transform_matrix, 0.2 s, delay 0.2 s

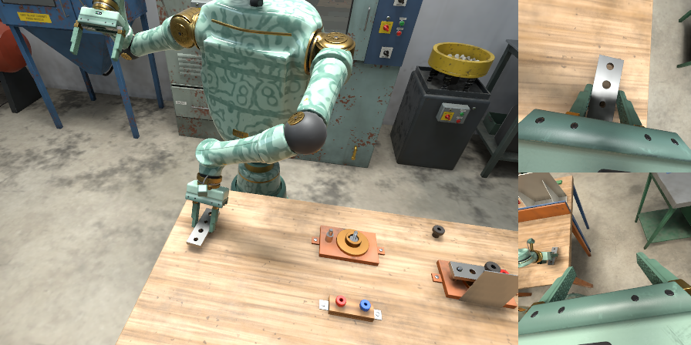R 321 -374 408, 71 19 -68, 33 -94 8, 110. L 453 52 34, 45 8 -89, 16 -99 0, 44. Base. Camera 912 454 750, -68 -34 -65, -46 89 2
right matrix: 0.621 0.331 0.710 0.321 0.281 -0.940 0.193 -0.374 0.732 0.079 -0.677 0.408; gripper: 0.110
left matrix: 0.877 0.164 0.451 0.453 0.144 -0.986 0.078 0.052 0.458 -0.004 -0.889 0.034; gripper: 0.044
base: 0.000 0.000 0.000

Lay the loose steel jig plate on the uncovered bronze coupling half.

right matrix: 0.620 0.331 0.711 0.321 0.281 -0.940 0.193 -0.373 0.732 0.080 -0.676 0.408
left matrix: 0.882 -0.103 0.460 0.469 -0.093 -0.995 -0.044 0.125 0.462 -0.003 -0.887 0.077; gripper: 0.034
